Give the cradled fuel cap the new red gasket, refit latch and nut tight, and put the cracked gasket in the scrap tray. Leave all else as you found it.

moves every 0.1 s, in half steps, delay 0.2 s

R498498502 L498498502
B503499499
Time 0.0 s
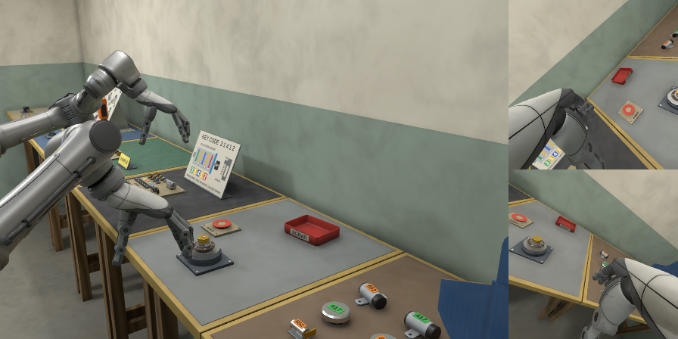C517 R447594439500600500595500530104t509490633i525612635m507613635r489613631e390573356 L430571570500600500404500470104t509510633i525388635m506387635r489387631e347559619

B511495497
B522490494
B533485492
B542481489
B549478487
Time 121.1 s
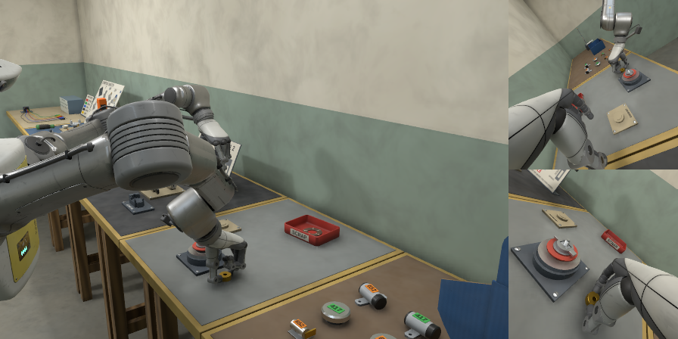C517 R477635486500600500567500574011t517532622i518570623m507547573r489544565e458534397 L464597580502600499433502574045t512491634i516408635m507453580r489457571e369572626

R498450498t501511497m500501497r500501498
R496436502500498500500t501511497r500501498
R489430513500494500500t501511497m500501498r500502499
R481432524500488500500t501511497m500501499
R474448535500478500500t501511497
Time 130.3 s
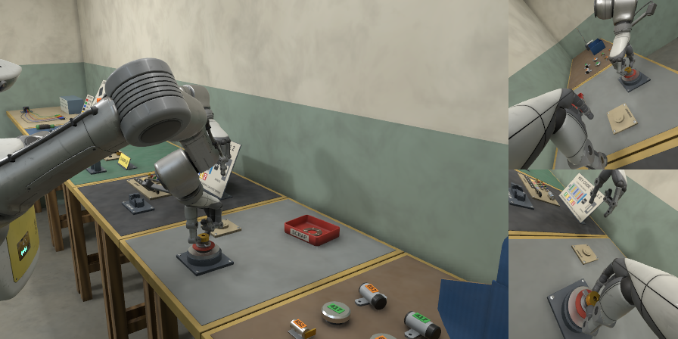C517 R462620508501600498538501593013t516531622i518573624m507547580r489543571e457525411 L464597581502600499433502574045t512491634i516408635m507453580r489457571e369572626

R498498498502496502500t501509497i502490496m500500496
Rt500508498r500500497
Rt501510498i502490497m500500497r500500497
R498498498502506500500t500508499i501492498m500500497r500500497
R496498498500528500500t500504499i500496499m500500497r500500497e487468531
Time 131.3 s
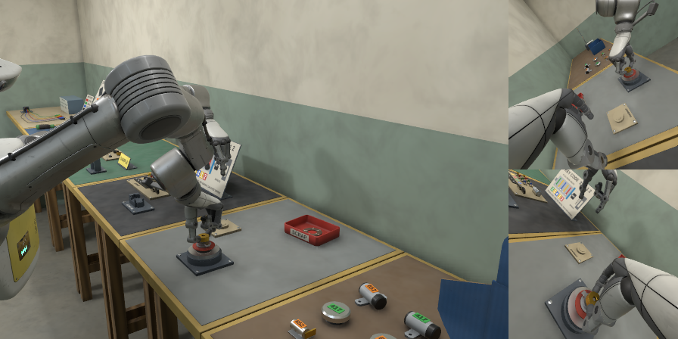C517 R462620508499600500570501571011t517532622i518571623m507547570r489544562e454519419 L464597581502600499433502574045t512491634i516408635m507453580r489457571e369572626

R498498498498616498500t501510497i502490496m500501498r500502499e477492616
R498498498498616498500t501511497i502489496
R498498498498616498500t501511497
R498498496498616498500t500511497e484526593
R496500496498616500500t500511496i501490496
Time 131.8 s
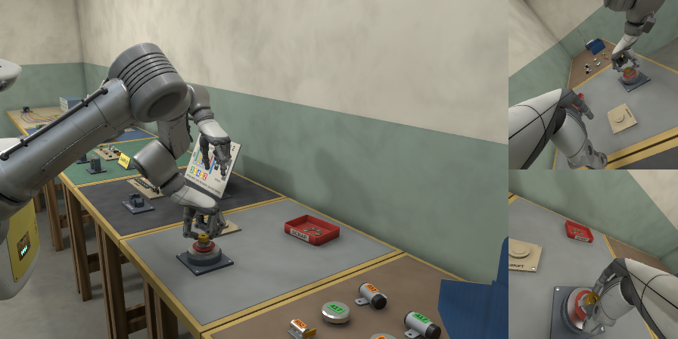C517 R462620508500600501598501478011t517532622i518570623m507548568r489546561e449518445 L464597581502600499433502574045t512491634i516408635m507453580r489457571e369572626

R496498498498616500500t500511496
R498500498498614502500t500510497i501491497
R498500498500584500500t500504499i501496499
R498498498500540500500t500500501i501500500
R496498496500478500500t500499500i500501500e496492502
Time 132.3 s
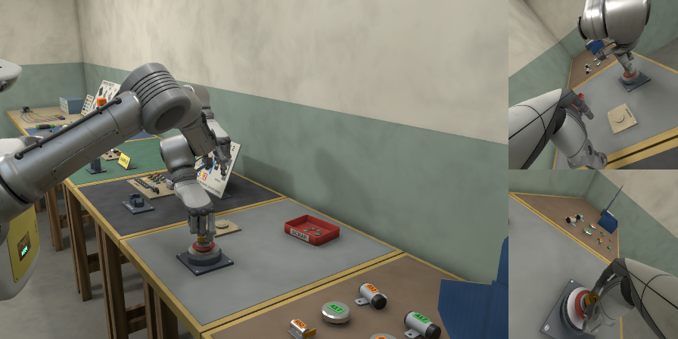C517 R462620508500600500537500407011t517532622i518570623m507548568r489547561e449528458 L465597581502600499433502574045t512491634i516408635m507453580r489457571e369572626

R496498496500424500500
R496498496500392500500t500500499i500501500
R500498498500384500500t500499500i500502500e498460449
R500498498500382500500t499496500i499504499
R500496498502382500500i499503499
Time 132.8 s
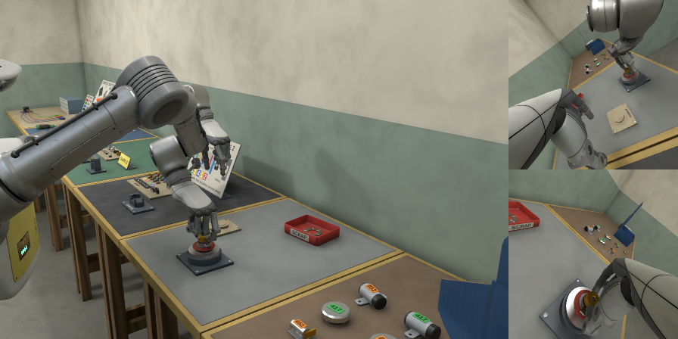C517 R462621508500600500584500445015t516529622i518572624m507548568r489547561e448521452 L464597580502600499433502574045t512491634i516408635m507453580r489457571e369572626

R498496498502382500500i500501500m500499502r500499502e521486406
R498498498502384500500m500499506r500498505
R496498498502384500500m500498508r500499506
R498498496502384500500t500501500m500500510r500498509e522520390
R498498496502396500500t501504500i500496500e511512417
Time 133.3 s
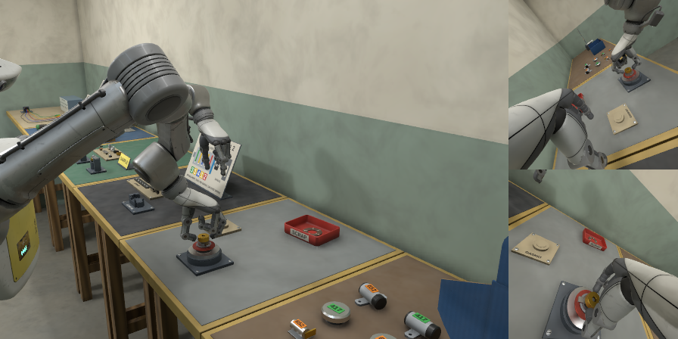C517 R462621508500600499589501545019t516526622i518575623m507547573r489545565e453518428 L464597580502600499433502574045t512491634i516408635m507453580r489457571e369572626

R498498498502414500500t501505500i500495500
R500496500502428500500t501505500i499500500
R500498498504440502500t500500501i500499499e533570435
R502498498504460502500t500502499i501495498m500500499r500500499
R502498496504480502500t500507498i501491497m500500497r500500497
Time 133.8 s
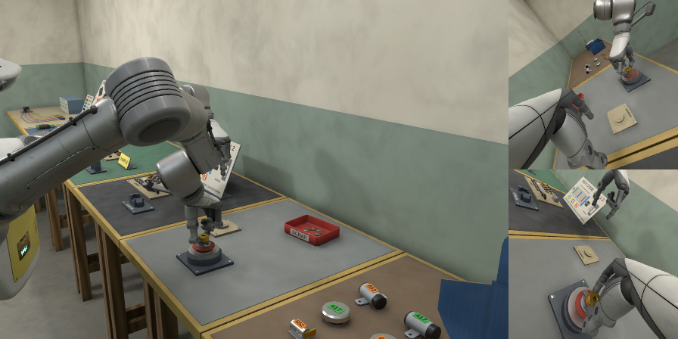C517 R462620508501600499535501594014t516530622i517573623m507547580r489543572e457525411 L464597581502600499433502574045t512491634i516408635m507453580r489457571e369572626

R500498498502496500500t501511497i502488496m500500496
R498498500500512500500t501510497r500500497
R496498498500538500500t501510497i502489496m500500497r500500497e479450542
R496498498500560500500t501511497m500500497r500500497e474442557
R496498498500572500500t501510497i502489496m500500497r500500497
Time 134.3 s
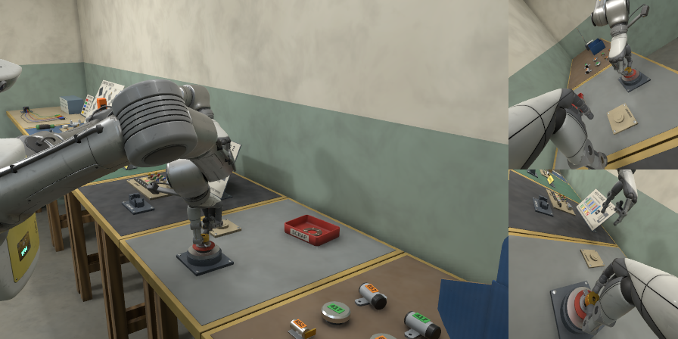C517 R463621508500600500538500593010t517532621i518570623m507547575r489543568e457525411 L464597580502600499433502574045t512491634i516408635m507453580r489457571e369572626

R498498498500590500500t501510497m500500497r500501497
R498498498500606498500t501510497m500500497r500501497
R498498498498614498500t500510497m500500497r500501497e476482612
R498498498498616498500t500510497m500500497r500501497
R496498498498618498500t500510497m500501498
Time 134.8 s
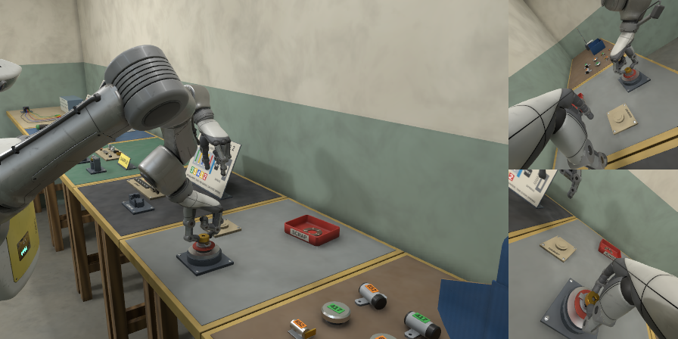C517 R463621508499600501593501536010t517532622i519570623m507547570r489544563e451517431 L464597580502600499433502574045t512491634i516408635m507453580r489457571e369572626

R498498498498618498500t501511497m500501498r500501499
R498498498498616500500t501511497r500502499e486528591
R498498498498616500500
R498498498498616500500
R496498498498610500500t501508498i501492497
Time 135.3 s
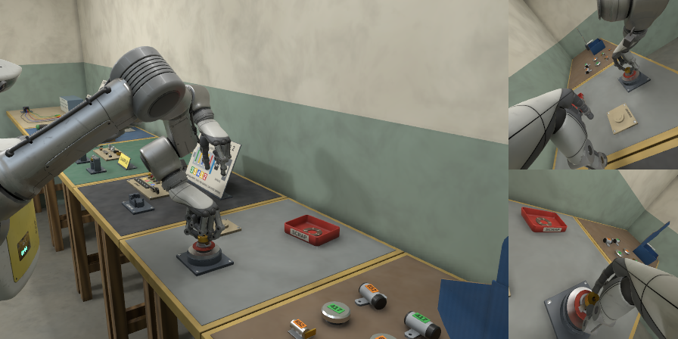C517 R462620508500600501578500438011t517532622i519569623m507548568r489547560e447521454 L464597581502600499433502574045t512491634i516408635m507453580r489457571e369572626

R498498498498574500500t500503499i500497499
R498498498500526500500t500499500i500501500
R496498496500464500500
R498498496500414500500t500499500i500501500e490466477
R498498498500390500500
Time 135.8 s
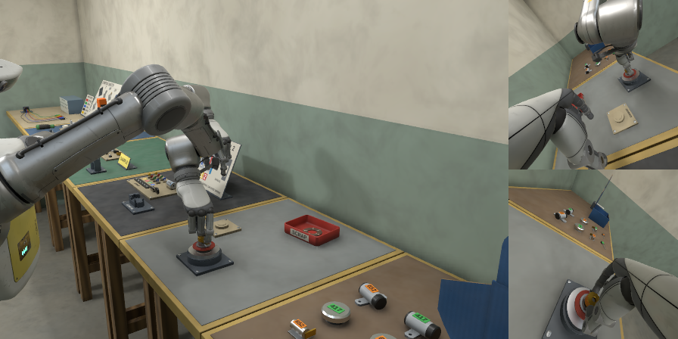C517 R462621508500600500546500411014t516530622i518571623m507548568r489547560e448526458 L464597580502600499433502574045t512491634i516408635m507453580r489457571e369572626

R498498498500384500500t500498500i500503500
R498498496500384500500t500498500e510470431
R498498496500384500500m500500501r500499501
R498496498500386500500t500498500m500499506r500498505
R498498498502386502500i499501500m500498508r500497507e526502394
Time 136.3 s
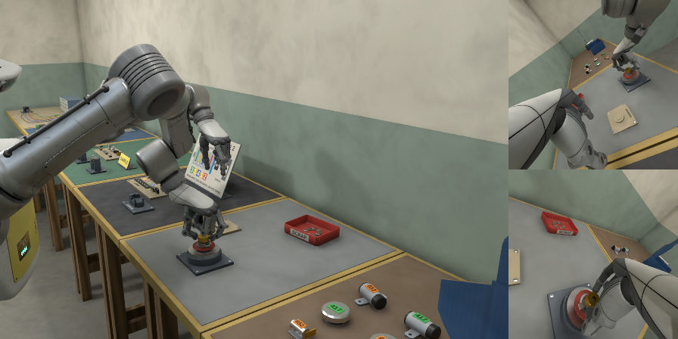C517 R462621508500600499600500492018t516528622i518574623m507548568r489547560e448517443 L464597580502600499433502574045t512491634i516408635m507453580r489457571e369572626

R498498498502386502500m500498508r500497507
R498498496502388500500t500502500i499499500m500500507r500499507e521520398
R498498496502404500500t501505500i500496500e513516423
R500498498502420502500
R500498500502430502500t501505500i500501500
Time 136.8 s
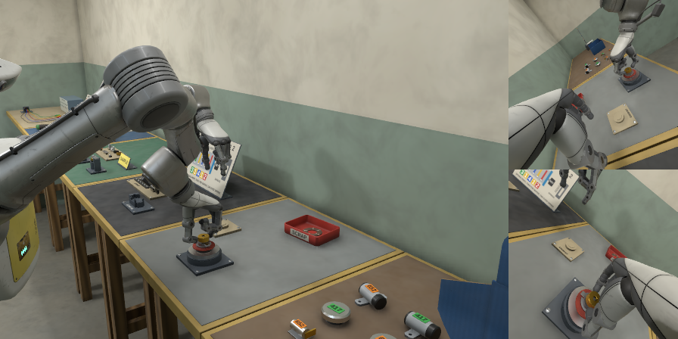C517 R462621508501600499562501578016t516528622i517574623m507547579r489543571e453518419 L464597580502600499433502574045t512491634i516408635m507453580r489457571e369572626

R502498498504450502500t500501499i500498499
R504498496504476500500t500504499i501494498m500500498r500500498
Rt501508498i502490497m500500496r500500497
Rt501510497i502489496r500500497
Rt501511497i502489496m500500497r500500497
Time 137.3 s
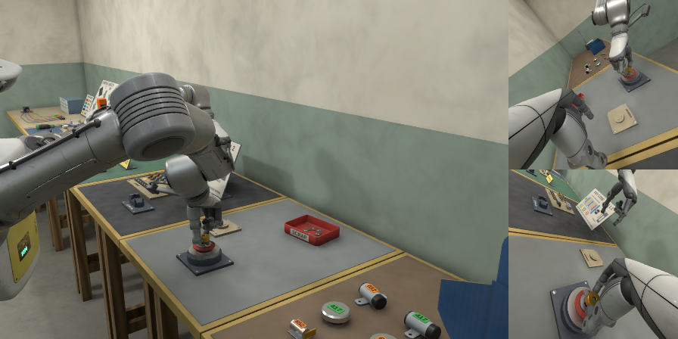C517 R463620508501600500530500595011t517532622i518571623m507547578r489544570e457526410 L464597580502600499433502574045t512491634i516408635m507453580r489457571e369572626

R498500498500518502500t501511497m500500497r500500497
R496500496500544502500t501511497m500500497r500500497e479458542
R496500498500560500500t501511497m500500497r500500497
R498498498500572500500t501510497m500500497r500501497
R498498498500592498500
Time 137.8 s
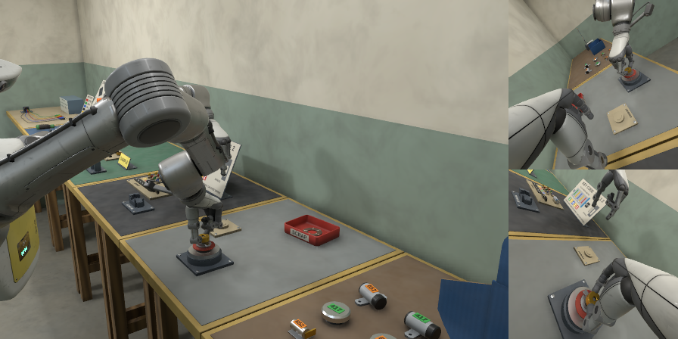C517 R462621508499600500553500585010t517533621i519571623m507547573r489544565e454520416 L464597581502600499433502574045t512491634i516408635m507453580r489457571e369572626

R498498498500608498500t501510497m500500497r500501497
R498498498498616498500
R498498498498616498500e477500614
R498500498498616500500t501510497m500501498r500502499
R498500496498616500500
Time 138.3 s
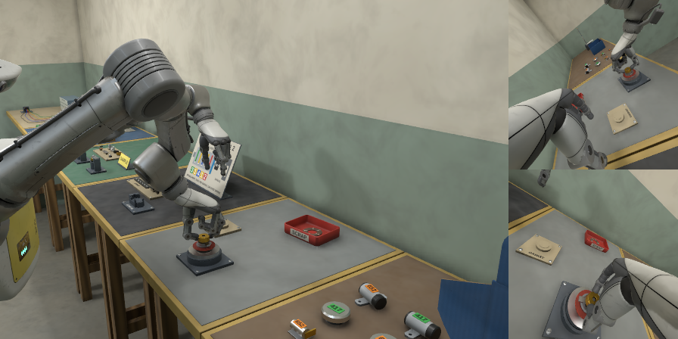C517 R462620508500600501600500509010t517533621i519571623m507547569r489545561e449515439 L464597581502600499433502574045t512491634i516408635m507453580r489457571e369572626

R498500496498616500500e489532585
R496500496498616500500
R496500498498616500500
R498500498500602502500t501507498i501493498
R498500498500564502500t500502500i500498500
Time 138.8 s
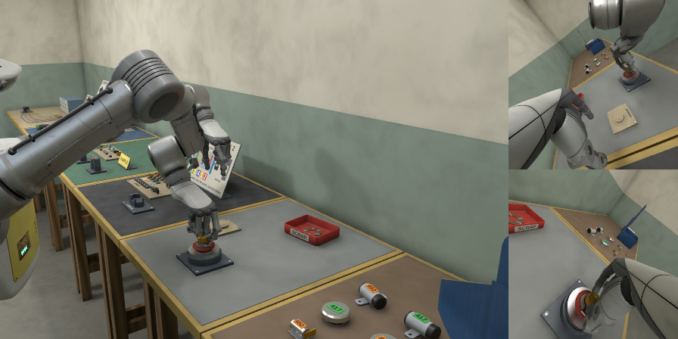C517 R462620508501600500558500419011t517532621i519570623m507548567r489547560e447523458 L464597581502600499433502574045t512491634i516408635m507453580r489457571e369572626

R496500496500512500500t500499500i500501500
R496498496500450500500e491480495
R496498496500406500500t500500499i500501500
R498498496500386500500i500501500
R498498498500382500500t500498500i500503500
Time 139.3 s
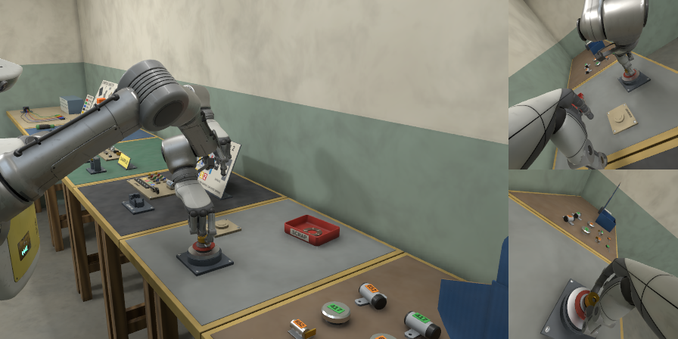C517 R462621508500600500562500422014t516530622i519572623m507548567r489547560e447523457 L464597581502600499433502574045t512491634i516408635m507453580r489457571e369572626

R500498498500382500500e508468428
R498496498502380500500t500498500i500501500
R496496498502380500500m500499503r500499502
R496498498502382500500t500499500i499500500m500499504r500499503e526502394
R498498498500382500500i499501500m500499506r500499505
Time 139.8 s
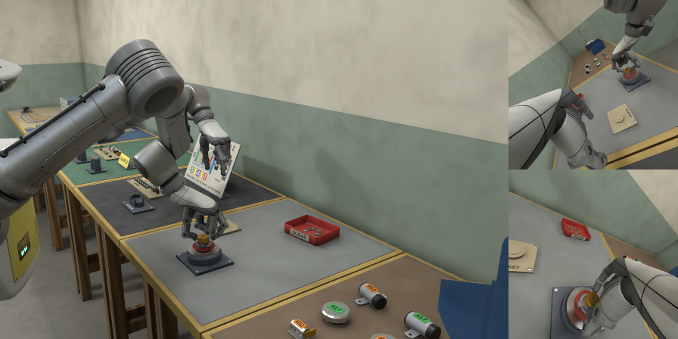C517 R462621508500600500599500514017t516528621i519574623m507548568r489547561e449516437 L464597580502600499433502574045t512491634i516408635m507453580r489457571e369572626

R498498498500386500500t500501501i499498501m500500510r500497509e519516403
R498498498502404500500t501504501i500496501e512514429
R498496498504422500500i500495500
R498496500504432500500t501505500i500500499e534560433
R500496498504448500500t500501499i501496498
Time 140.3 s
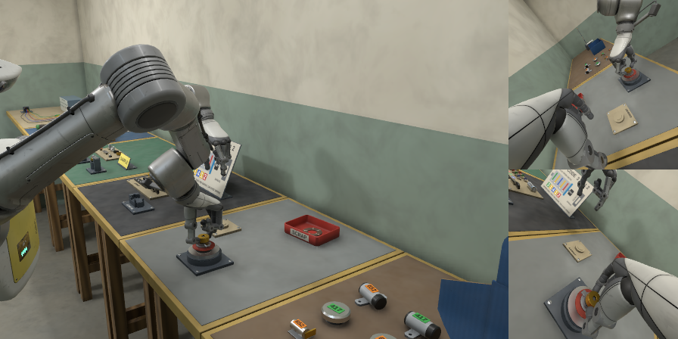C517 R462621508500600498551501586013t516530622i518572624m507547579r489543571e453518417 L464597581502600499433502574045t512491634i516408635m507453580r489457571e369572626

R502498496504468502500t500505498i501492497m500500498r500501498
R500498498t501509497i502488496m500500496r500500497
R498498500502500500500t501510498i502488496r500500497
R496498500500522500500t501510498i502488496m500500497r500500497
R496498498500544500500t501510497m500500497r500500497e472440551
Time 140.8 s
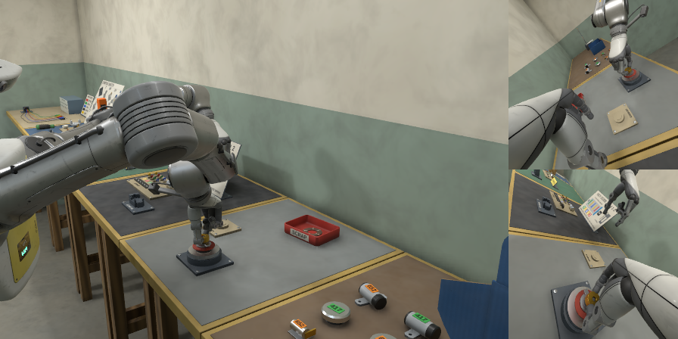C517 R463621508500600500528500596011t517532621i518570623m507547576r489543568e458528408 L464597581502600499433502574045t512491634i516408635m507453580r489457571e369572626

R496498496500560500500t501511497m500500497r500500497e483462546
R496498498500572498500t501510497m500500497r500501497e498494540
R498498498500590498500t501510497m500500497r500501497
R498498498500606498500t501510497m500500497r500501497
R498498500498614498500t501510497m500500497e481486613
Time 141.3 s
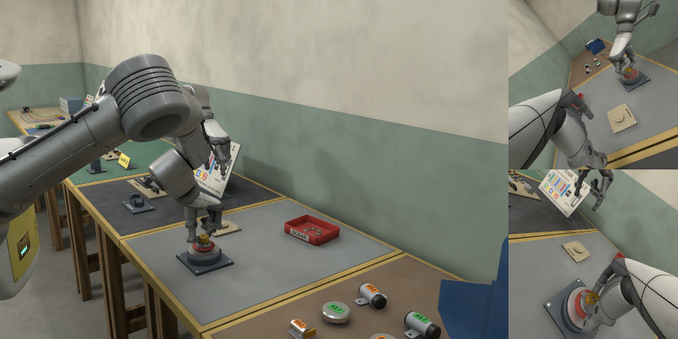C517 R462621508499600500575501566010t517532622i518570623m507547572r489544563e454520420 L464597580502600499433502574045t512491634i516408635m507453580r489457571e369572626

R498498500498616498500t501510497m500501497r500501498
R498498498498618498500t501510497
R496498496498616500500t501511497r500502499
R496498496498616500500e486528589
R496498498498616500500
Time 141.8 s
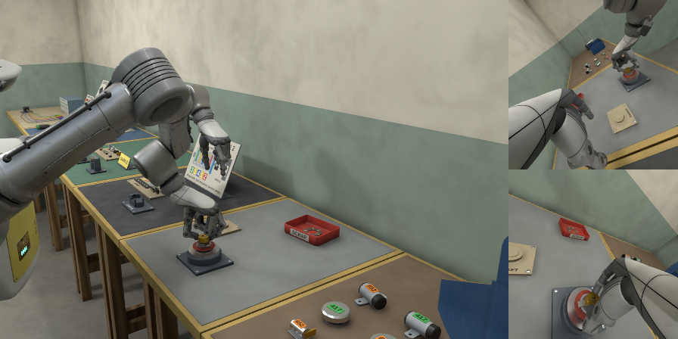C517 R463621508500600501595500470011t517532622i518569623m507548568r489546560e450520445 L464597581502600499433502574045t512491634i516408635m507453580r489457571e369572626

R496498498498616500500e493536566
R498500498500600500500t500507498i501493497
R498498498500562500500t500502500i500498500
R498498498500512500500t500499500i500501500
R496498496500452500500e493482493
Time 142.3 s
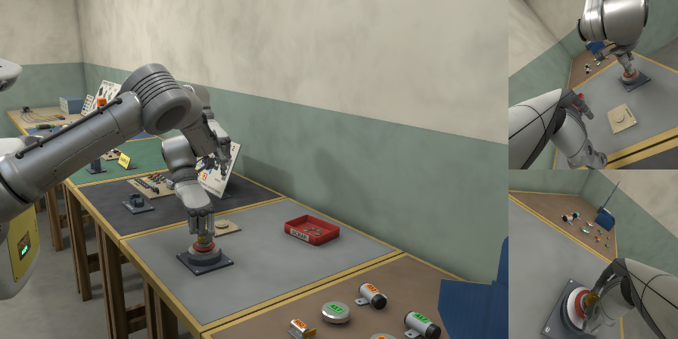C517 R462621508500600500537500407012t516531622i518570624m507548568r489547560e449528459 L464597581502600499433502574045t512491634i516408635m507453580r489457571e369572626

R496498496500406500500t500499500
R498498496500386500500i500501500
R500498498500384500500t500497500i500503500
R500498498500384500500i500504500e508470430
R498496500500386500500i500502500
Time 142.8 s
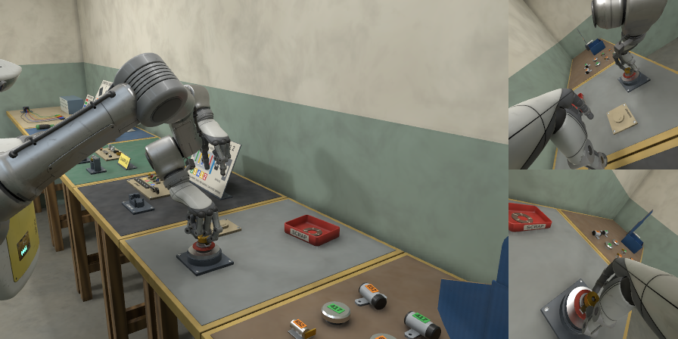C517 R462621508500600500590500456016t516529622i518572624m507548568r489547560e448520450 L464596580502600499433502574045t512491634i516408635m507453580r489457571e369572626

R496496498502386500500m500499505r500498504
R498498498502384500500i499500500m500499506r500499505e526506390
R500498496502384500500m500500507r500499506
R498498496502390500500t500502500i500497500m499500508r500498508e517516405
R498498496502408502500t501505500i501495500
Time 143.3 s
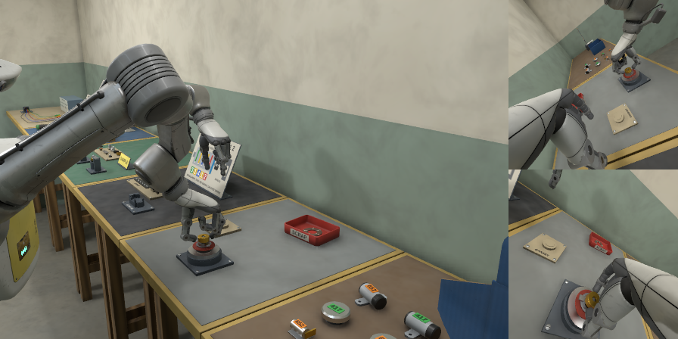C517 R462621508500600499584501555018t516527622i517575624m507547574r489546565e453518425 L464597580502600499433502574045t512491634i516408635m507453580r489457571e369572626

R498498498502422502500i501495500
R500498500504432502500t501505500i500500499
R502498498504454500500t500501499i501496498
Rt500504499i501492497m500500498r500500497
Rt500508497i501488496m501500496
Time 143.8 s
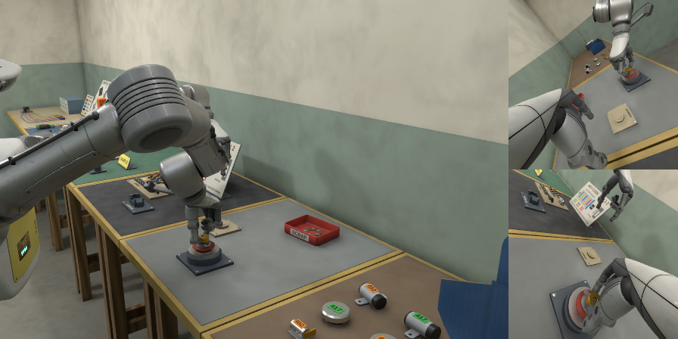C517 R462621508501600499532501595012t517531622i518573624m506547580r489543572e457526410 L464597580502600499433502574045t512491634i516408635m507453580r489457571e369572626

R498498500t500509498i501488496r500500497
Rt501511497i502488496m500500497r500500497
R498498498500522500500t501511497m500500497r500500497
R496498496500550500500t501511497m500500497r500500497e479452548
R496498498500566500500t501511497m500500497r500501497
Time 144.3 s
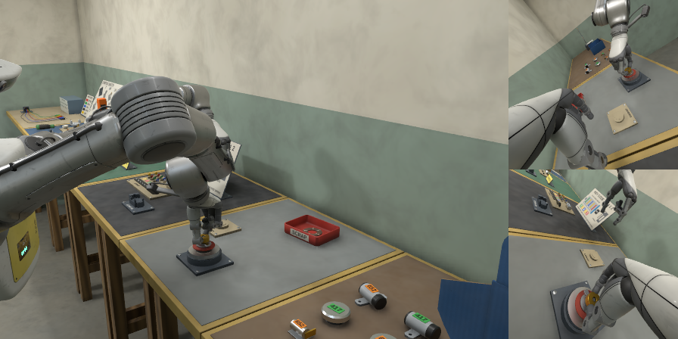C517 R462621508500600500535500593010t517532621i518570623m507547574r489543566e457525411 L464597580502600499433502574045t512491634i516408635m507453580r489457571e369572626

R500498498500580500500t501510497m500500497r500501497
R500498498500598500500t501510497m500500497r500501497
R500498498500612498500t501510497m500500497r500501497e478482606
R498498498498616498500t501511497m500501498
R498498498496616498500t501511497m500501498r500501499
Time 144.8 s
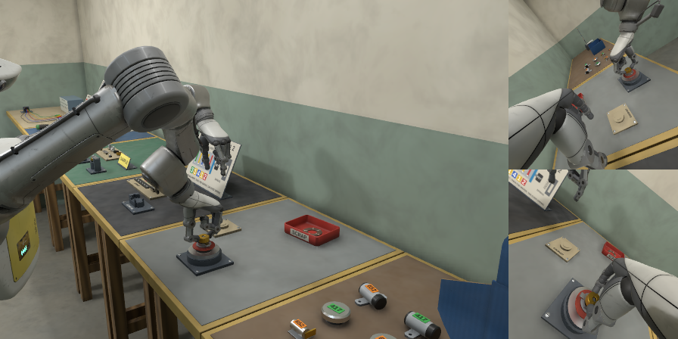C517 R462621508499600501590501543010t517532622i518570623m507547570r489545562e452517429 L464597580502600499433502574045t512491634i516408635m507453580r489457571e369572626

R498500496496616498500t501511497m500501499r500501499e478512606
R498500496498616498500t501511497
R496498496498616500500t501511497
R496500496498616500500
R498500498500616500500e504548553
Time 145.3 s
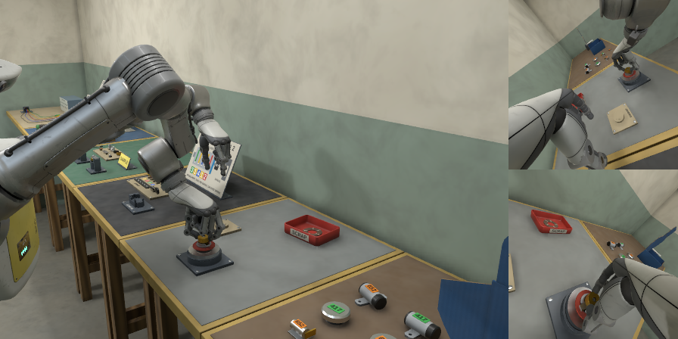C517 R462621508500600501583500444011t517532622i518570623m507548568r489546560e447520452 L464597581502600499433502574045t512491634i516408635m507453580r489457571e369572626

R498500498500592500500t501506499i501494498
R498500498500550502500t500500501i500500501
R496498496500492502500t500499500i500501500
R496498496500434500500
R496498496500396498500t500500499i500501499
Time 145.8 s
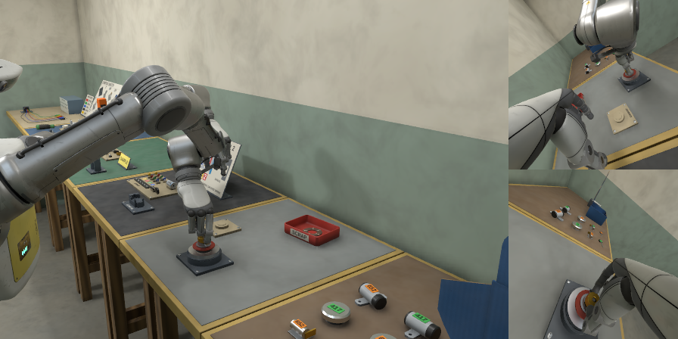C517 R462621508500600500537500407014t516530622i518571624m507548568r489546560e448527459 L464597581502600499433502574045t512491634i516408635m507453580r489457571e369572626

R498498498500382500500t500500499i500501500e495458453
R500498498500380500500t499497500i499504500
R498498498500382500500
R498496498502382500500i500502500e518482409
R498496498502382500500m500499505r500498504
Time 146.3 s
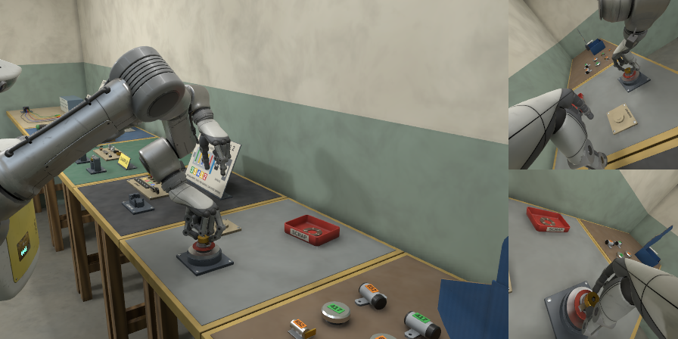C517 R462621508500600499598500479018t516527622i517575624m507548568r489546560e448518446 L464597580502600499433502574045t512491634i516408635m507453580r489457571e369572626

R496498498502382500500m500498508r500499506
R496498498502380500500m500498508r500499506e526520388
R498498498502392500500t501503500i500496500m500500508r500499508e514512413
R498496498502412500500t501505500i500495500
R498496500502426500500i500495500
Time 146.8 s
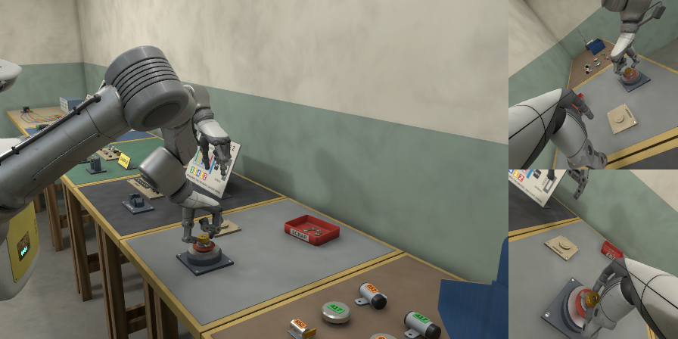C517 R462621508500600499569501572017t516527622i518574624m507546577r489544568e453518421 L464597580502600499433502574045t512491634i516408635m507453580r489457571e369572626

R498496500504434500500t499500500i500499499
R502498496504454500500t500502499i501496498m500500499r500500499
R502498496504474502500t500506498i501492497m500500497r500500497
Rt501511497i502488495m500500496
R498498498502506500500t501510498r500500497
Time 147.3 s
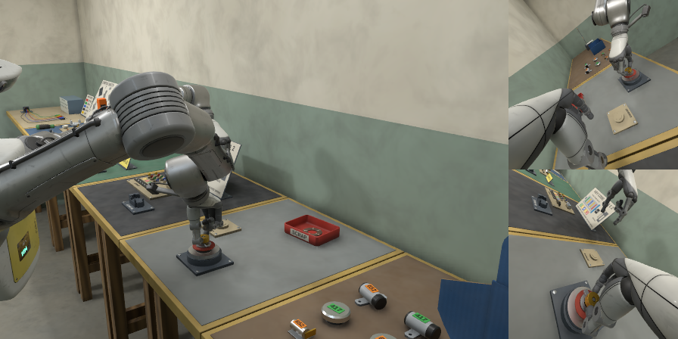C517 R463621508500600499528501596012t517531622i518571623m507547579r489544570e458528409 L464597580502600499433502574045t512491634i516408635m507453580r489457571e369572626

R496498498500530500500t501510498i502488496m500500497r500500497e480454536
R496498498500552500500t501510497m500500497r500500497e472440555
R496498498500566500500t501510497m500500497r500500497
R498498498500580498500t501510497m500500497r500501497
R498498498500598498500t500510497m500500497r500501497
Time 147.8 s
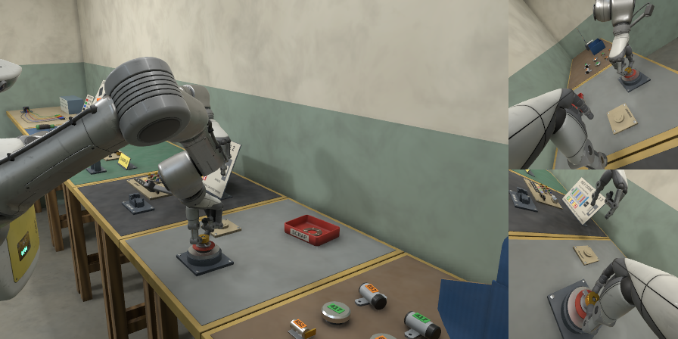C517 R462621508499600500555501583010t517532621i518570623m507547574r489544565e454519417 L464597581502600499433502574045t512491634i516408635m507453580r489457571e369572626

R498498498498612498500t501510497m500500497r500501497
R498498498498618498500t501510497m500500497e477492614
R498498498498618498500t501510497m500501497r500501498
R496498498498616498500t501510497e478512606
R496498498498616500500t501511497m500501499r500501499
